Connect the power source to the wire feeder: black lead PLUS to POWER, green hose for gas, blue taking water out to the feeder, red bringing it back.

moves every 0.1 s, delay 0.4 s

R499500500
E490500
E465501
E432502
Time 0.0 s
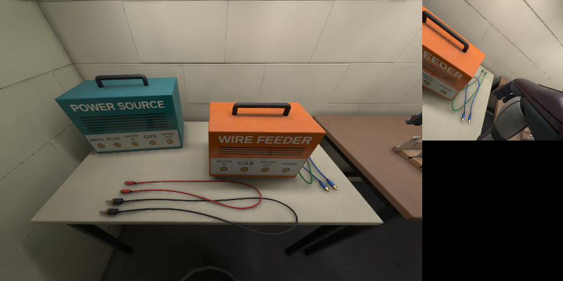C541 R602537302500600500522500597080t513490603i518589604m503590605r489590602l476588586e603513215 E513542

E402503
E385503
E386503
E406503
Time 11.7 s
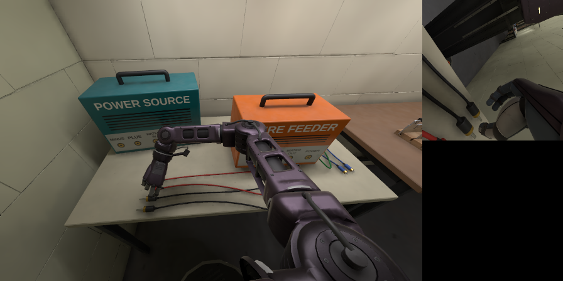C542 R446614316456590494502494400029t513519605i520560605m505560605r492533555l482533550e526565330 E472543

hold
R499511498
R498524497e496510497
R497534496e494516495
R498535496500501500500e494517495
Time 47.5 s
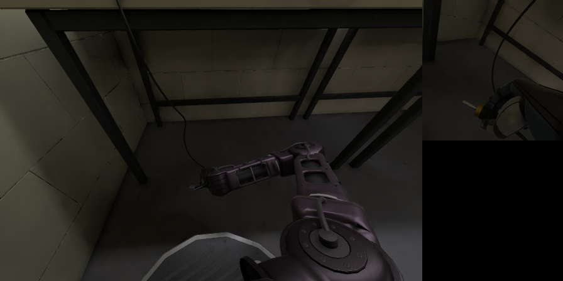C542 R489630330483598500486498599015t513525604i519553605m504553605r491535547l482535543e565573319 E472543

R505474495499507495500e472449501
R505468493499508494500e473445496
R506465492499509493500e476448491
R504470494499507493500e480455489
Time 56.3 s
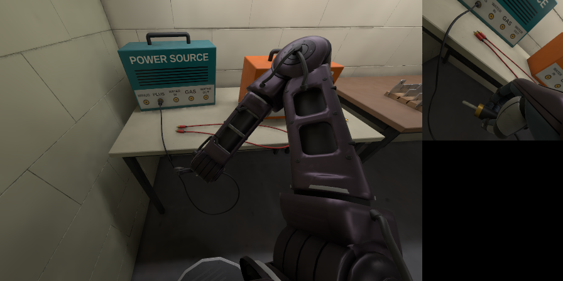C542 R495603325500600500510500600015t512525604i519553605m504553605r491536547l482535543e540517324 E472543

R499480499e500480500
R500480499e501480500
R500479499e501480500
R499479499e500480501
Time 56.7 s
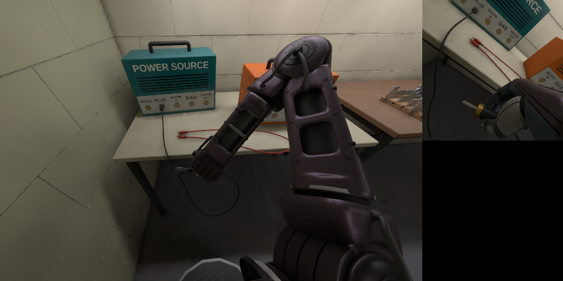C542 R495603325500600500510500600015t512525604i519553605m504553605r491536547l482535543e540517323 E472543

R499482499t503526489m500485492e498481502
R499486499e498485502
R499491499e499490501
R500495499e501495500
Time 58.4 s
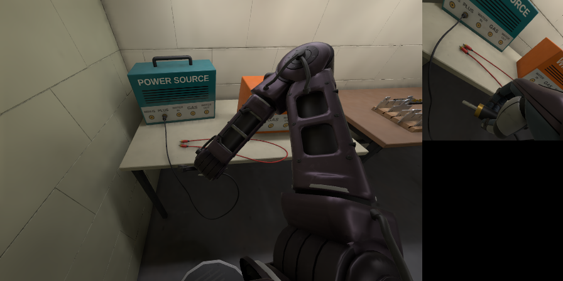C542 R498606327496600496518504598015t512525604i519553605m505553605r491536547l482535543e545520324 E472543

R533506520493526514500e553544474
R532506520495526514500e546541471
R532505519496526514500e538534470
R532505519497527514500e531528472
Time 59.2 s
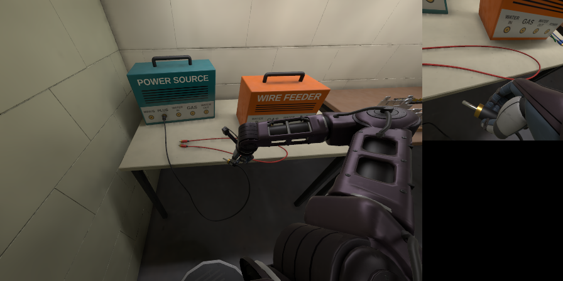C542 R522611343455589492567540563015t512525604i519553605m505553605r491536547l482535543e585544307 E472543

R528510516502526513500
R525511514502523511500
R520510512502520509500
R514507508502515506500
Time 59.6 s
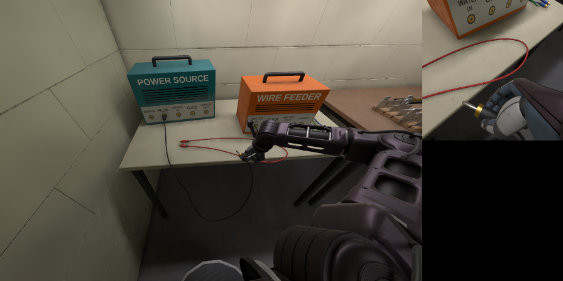C542 R535613352438578511576556533015t512525604i519553605m505553605r491536547l482535543e594551297 E472543

R509504505502510504500e503498498
R504502502
R501501500
R499499500500500500500
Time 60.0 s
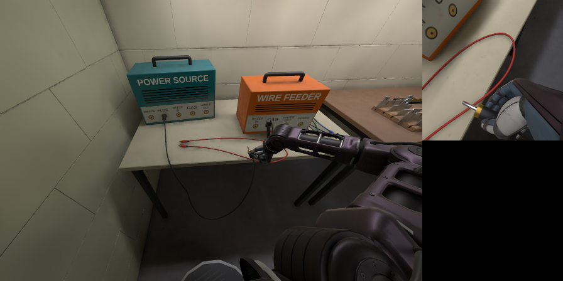C542 R545617359434566535573568510015t512525604i519553605m505553605r491536547l482535543e597554291 E472543

hold
hold
hold
hold
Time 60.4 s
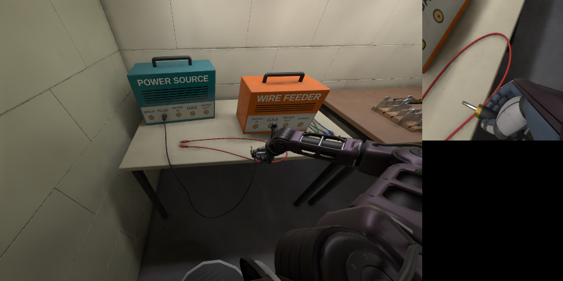C542 R548619360435563542571570505015t512525604i519553605m505553605r491536547l482535543e598554290 E472543

R498499499
hold
hold
R499500499
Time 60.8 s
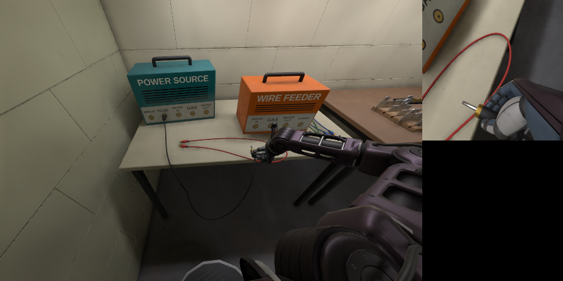C542 R548619360435563542571571504015t512525604i519553605m505553605r491536547l482535543e598554290 E472543

hold
hold
B500498500
B500493500
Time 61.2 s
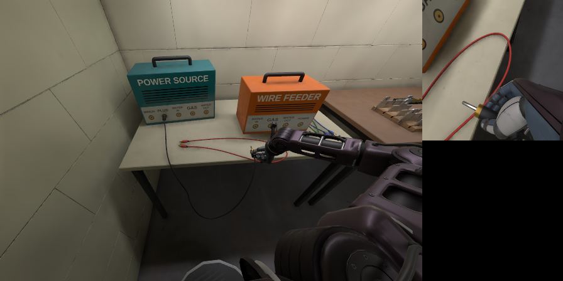C542 R547619360435563542571571505015t512525604i519553605m505553605r491536547l482535543e598554290 E472543

B499485500
B498476500
R501500500500500501500 B497468500
B496462500
B495457501
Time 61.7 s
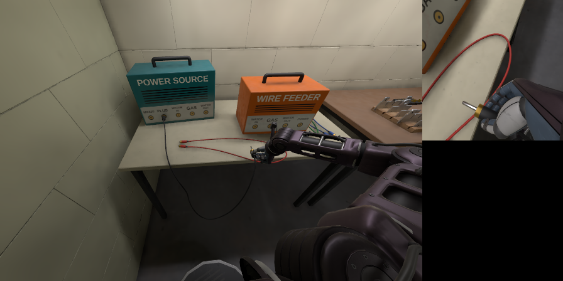C542 R548618360435563542571570505015t512525604i519553605m505553605r491536547l482535543e598554290 E472543

B495452501
B495448501
B495444500
B495443500
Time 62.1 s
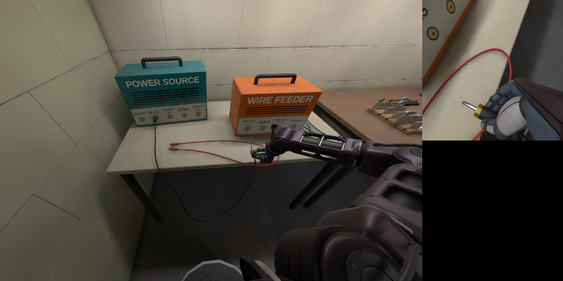C542 R548619360434562542570571504015t512525604i519553605m505553605r491536547l482535543e596554289 E472543

B495442500
B495443501
B495446501
B495449500
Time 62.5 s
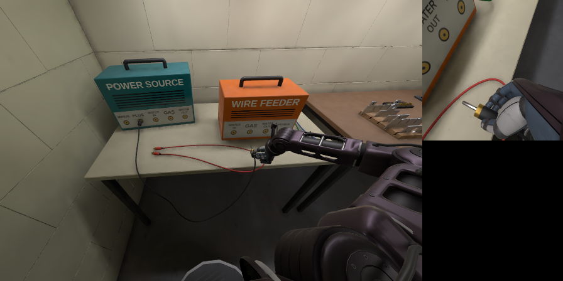C542 R548619360434562542570571505015t512525604i519553605m505553605r491536547l482535543e598554290 E472543

B495453500
B496457500
B497463501
B497470500
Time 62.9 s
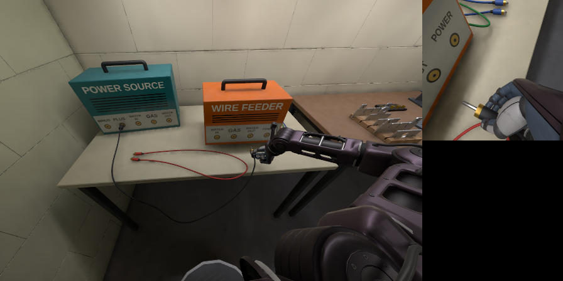C542 R547619360434562542570571505015t512525604i519553605m505553605r491536547l482535543e595554289 E472543

B498478500
B499485500
hold
hold
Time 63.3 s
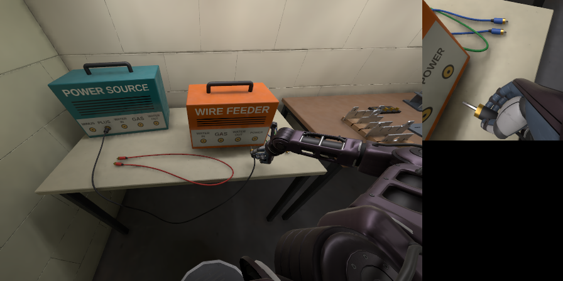C542 R547619360434562542570571505015t512525604i519553605m505553605r491536547l482535543e596554289 E472543

hold
hold
hold
R500500500
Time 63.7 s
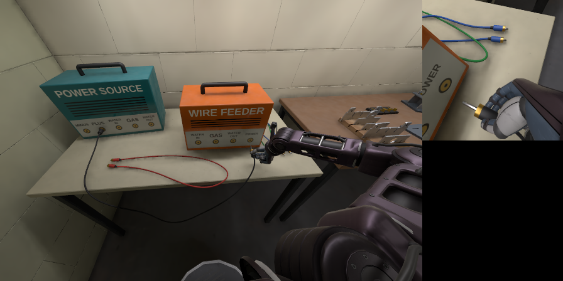C542 R547619360434562542570571505015t512525604i519553605m505553605r491536547l482535543e597554290 E472543

hold
hold
hold
hold
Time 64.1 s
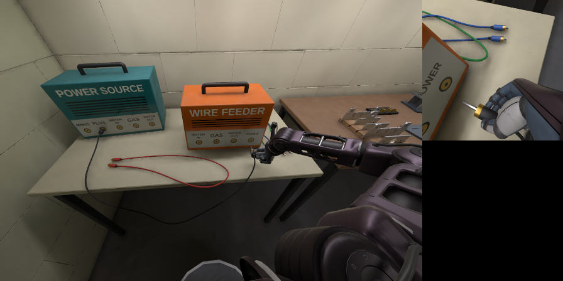C542 R547619360434562542570571505015t512525604i519553605m505553605r491536547l482535543e598554290 E472543

hold
R502500506
R504502513
R505503519
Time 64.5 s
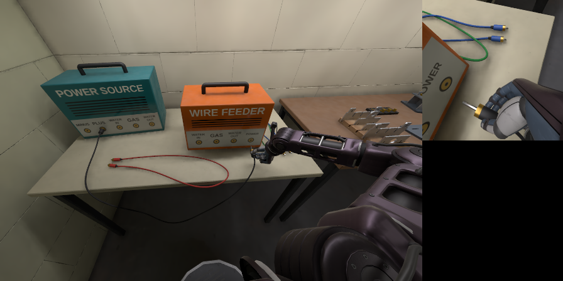C542 R547619360434562542570571505015t512525604i519553605m505553605r491536547l482535543e598554290 E472543

R506503521
R505502520
R503501518
R501500514
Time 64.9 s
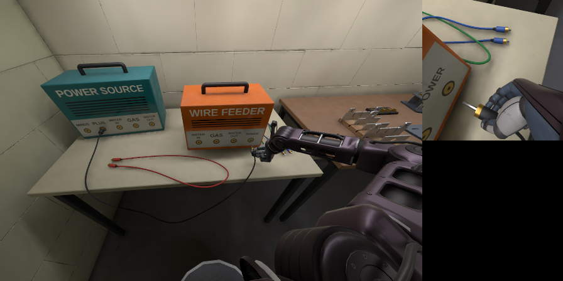C542 R548619364434562542570571505015t512525604i519553605m505553605r491536547l482535543e597554292 E472543

R500500511
R499500507
R499500504t505527489m499486493
R500499501500501499500
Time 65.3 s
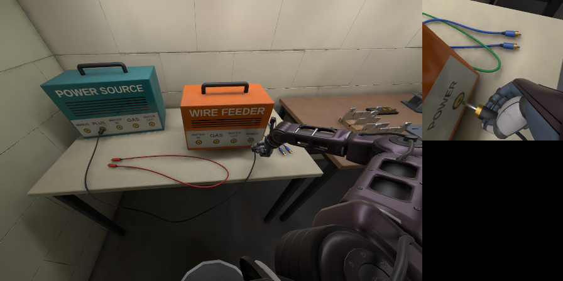C542 R551620372434562542570571504015t512525604i519553605m505553605r491536547l482535543e594552297 E472543

R500499500
R500498500
R501498500500500500500
R502498500
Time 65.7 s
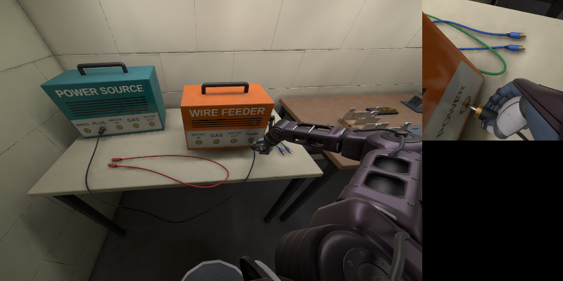C542 R551620375434562542570571505015t512525604i519553605m504553605r491536547l482535543e592552300 E472543

R502498500
R500499499
hold
R498500498
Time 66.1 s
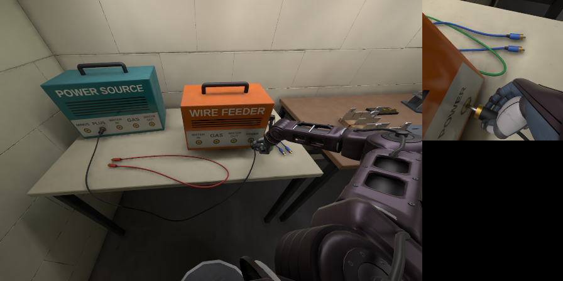C542 R551620375435563542571571504015t512525604i519553605m504553605r491536547l482535543e592552300 E472543

hold
hold
hold
hold
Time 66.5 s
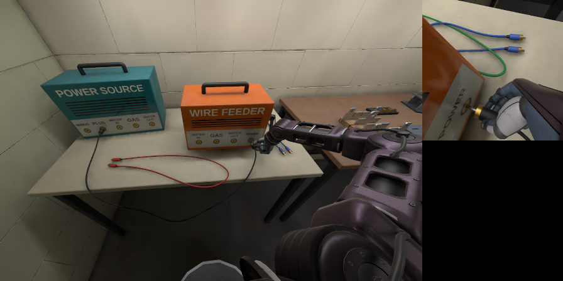C542 R551620375435563542571571504015t512525604i519552605m504553605r491536547l482535543e592552299 E472543

hold
hold
R501499499
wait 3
R499500503t505533484i498483493m501484492
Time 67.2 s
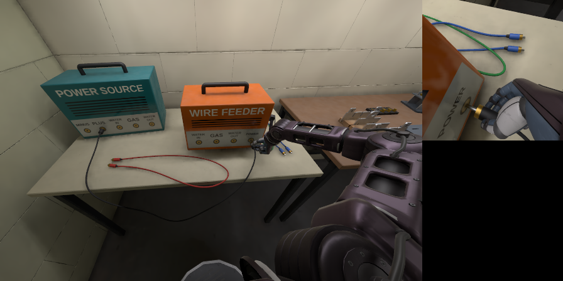C542 R551620375435563542571571504015t512525604i519553605m504553605r491536547l482535543e592552299 E472543

R499500507t509546468i497475486m500476485
R498499509t510549463i496472485m499474483
R498497511t511550461i496471484m498472481
R496497513i496472485
R495497515t514550461m499472482
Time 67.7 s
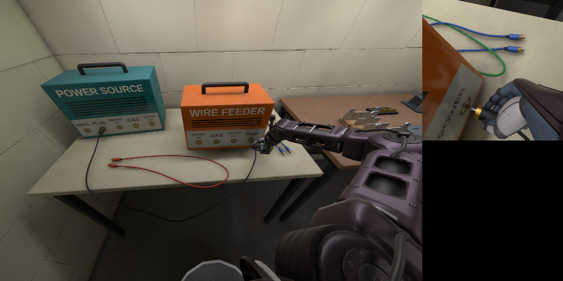C542 R551620375435563542571571504015t512525604i519552605m504553605r491536547l482535543e592552300 E472543

R494497516
R493497517
R492497517t518550461m500472483
R492498516
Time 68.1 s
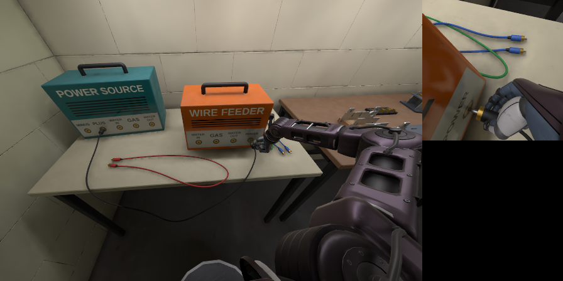C542 R551620378435563542571570503014t508525604i519550604m505553604r491536547l482535543e590551303 E472543

R493498511
R492500511
R490503509t512541467i496479487m499473482
Rt510533474i499493496m499472483
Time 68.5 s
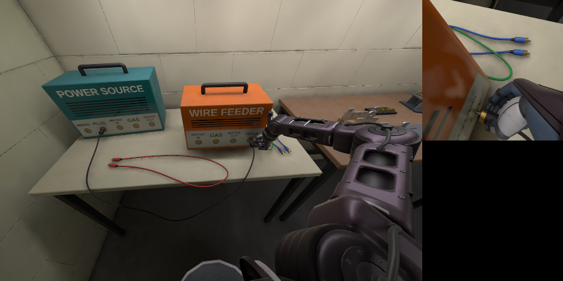C542 R551619381435564542571570503012t504526603i519548604m504552604r491536547l482535543e588551306 E472543

Rt506509494m499479487
Rt506511493i499494498m499476487
Rt506513491i498491495
Rt507514489i498489494m498474485
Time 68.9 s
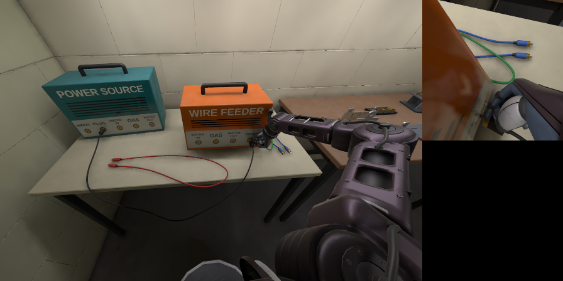C542 R551619383435564542571570503000t512556589i517532596m505549603r491536547l482535543e586551306 E472543

Rt507515487i498488493m499473483
R498499499500500500500t507516485m499472482
Ri498488491
Rt506516485
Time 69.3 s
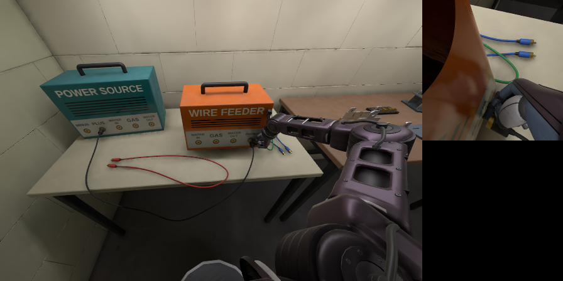C542 R551619383435563542571570504000t512557590i517534599m505550604r491536547l482535543e586551306 E472543

Rt505517485i499488491
Rt504516486i500489492m499476484
R495496499t503513490i501491493m499478486r500501498l500501499
R498495499t501509495i502494495m499481489
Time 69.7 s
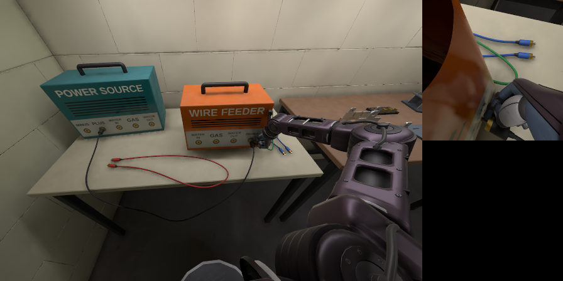C542 R552620383436564542572570503000t513557591i517533598m504545603r491536547l482535543e587551305 E472543

R501493499t500503501i503496497m500485492l500501498
R503492499t499498505i504502501m500488494r500501498
R504492498t498492509i506505502m500491496l500501499
R502493495t497484511i508507502m502495498l500501499
R499494493t496477509i506509502m502502500
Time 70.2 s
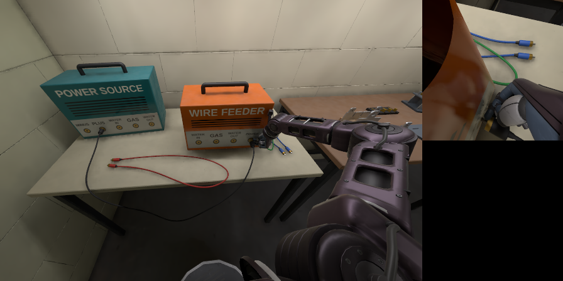C542 R552619383436564542572570503000t511557592i517532597m504546604r491537546l482536542e587551305 E472543

R499497495t496485505i505502502m502501502r500500502l500499502
Rr500499503l501498503
Ri502498501r500498504l501498504
Rr500499504l501498503
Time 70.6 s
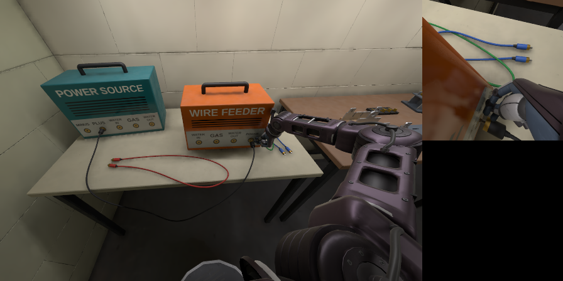C542 R554616382435564542571570504000t513551600i521539599m503540602r492537545l481537540e589551303 E472543

Ri503498499r500499502
R499498497t493489503i503501500m500507503r500500502
R499497494t493481504i505509501m500516504r500499503l501499502
R499497492t492473504i505517501m500524504r500498503l500499505
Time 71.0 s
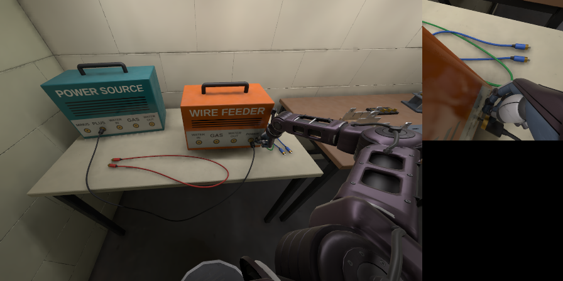C542 R554616382435563542571570504000t514546602i522541602m504538602r492536548l482535543e590551302 E472543

R498498492t492471504i503519500m500524504r500498503
R497498493t497482502i499513500r500499503l500500503
R497498494t501492501i497506501r500500502
R498499494t503498500m501501500
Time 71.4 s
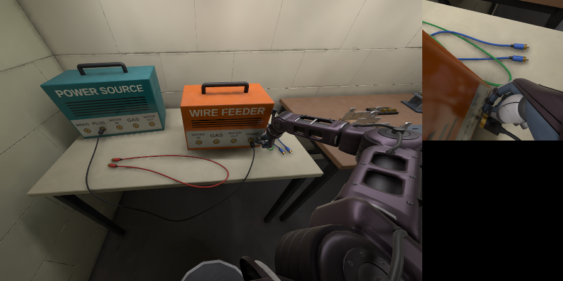C542 R554616380435563542571570504000t513541603i524545602m504542603r492534551l482533546e591551302 E472543

R498499496i497501502r500501501
Rt502500499
R499499499t502500499i498500501
R499499499
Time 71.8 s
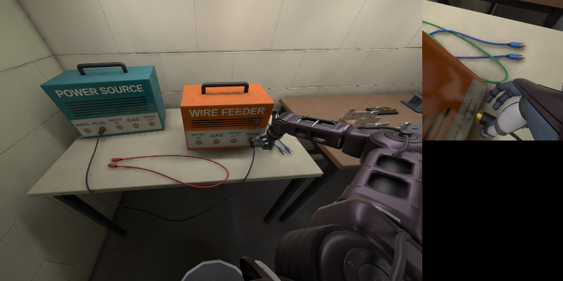C542 R553615378435563542571570504032t508517607i525561603m504562605r492533555l482533550e592551300 E472543

Rt501500499i499500500
Ri499500500
Rt501499499
hold
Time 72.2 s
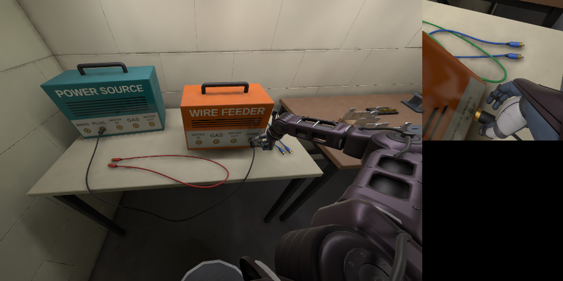C542 R553615377435563542571570504032t510517606i522562604m505562605r492534555l482533550e592551299 E472543

R499501499i499500501
R498505499t501500500
R496509499
R493510499
R491510499
R492507499
R495504499
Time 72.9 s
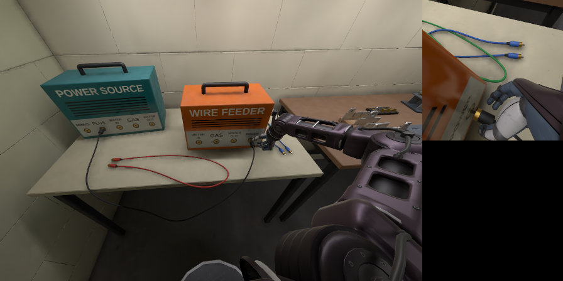C542 R553616377435563542571570504033t512517605i520562605m505562605r492534555l482533550e592551299 E472543

R497501499
hold
hold
Rt500503500i500497500m500497500
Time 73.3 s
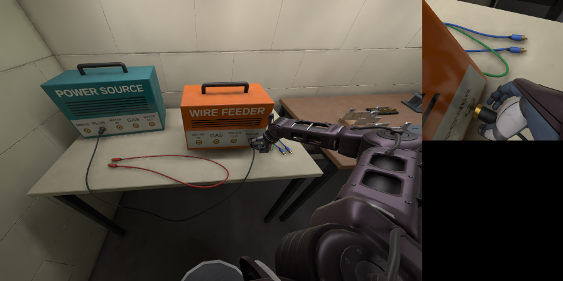C542 R551620377435563542571570503032t512517605i520562605m505562605r492534555l482533550e591552301 E472543

Rt500506500i500494500m500495500
Rm500495500
Rt500506500i500494500m500495500
Rt500505500i500494500m500495500
Rt500505500i500494500m500495500
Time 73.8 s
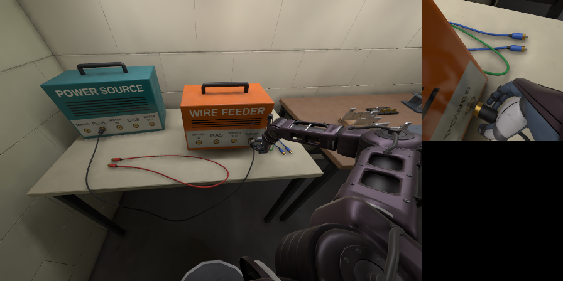C542 R550620377435563542571570504030t513518605i520561605m505561605r492534555l482533550e590552302 E472543

Rt500500499i500499500m500494500
Rt501517495i498491497m500493497r500500499
Rt505538480i496480491m499483490r500500498l500500498
Rt509551462i495471484m498475483r500500497
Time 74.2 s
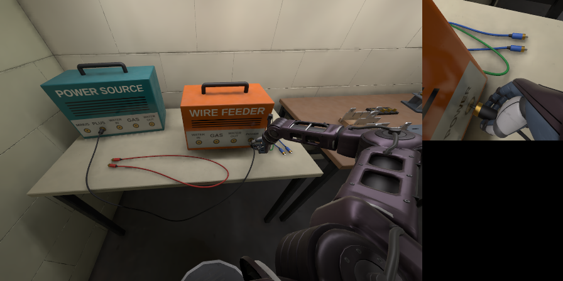C542 R550620377435563542571570504019t513524605i520555606m505555605r492534555l482533550e590552302 E472543

Rt510550459i496470483m498474483l501500498
Ri497469483r500500498l501501498
Rt510549460r500500498
Rt509546465i496471485m498476485r500500498l500500498
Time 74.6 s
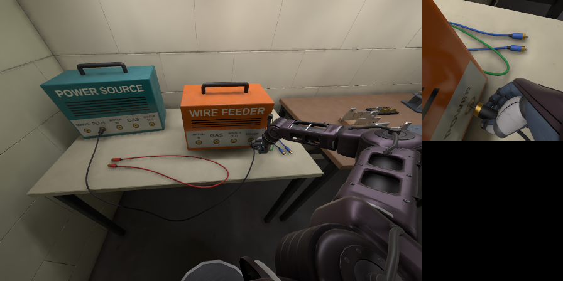C542 R550620377435563542571570504015t512526604i518553605m506552605r492534554l482533549e590552302 E472543

Rt507542473i496475488m499480488r500500498l500500498
R499499500t506539477i497476490m499481490r500500498
R498499502r500500498l500500498
R497499504t507542472i495475488m500479488r500500498
R497499506t509544470i496472486m501478486r500501498l500501498
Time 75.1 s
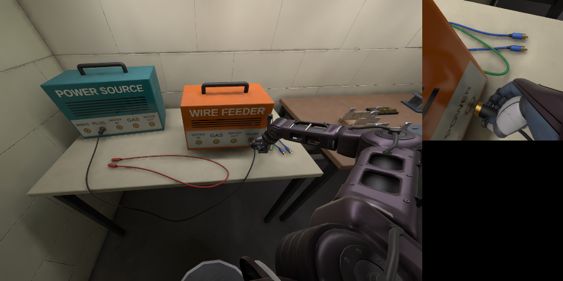C542 R550620377435563542571570504013t512527604i519554606m506552605r492534551l482533546e590552302 E472543

R497499507t510547465i496469484m501475484
R496498509t511548461i495468482m500473482
R495498510r499501499
R495498511l500501500
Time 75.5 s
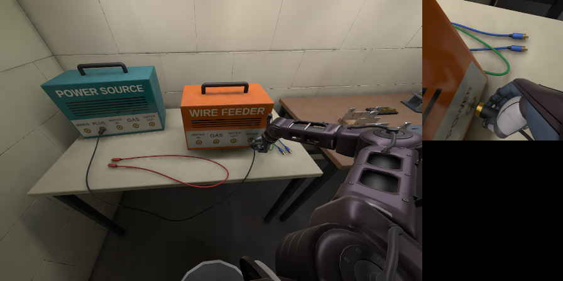C542 R549620378436564542571570503014t511527604i520554606m503553605r492534549l482533544e590552303 E472543

Ri496469483
hold
Rt513541465i495468483m499481487r500501500
hold
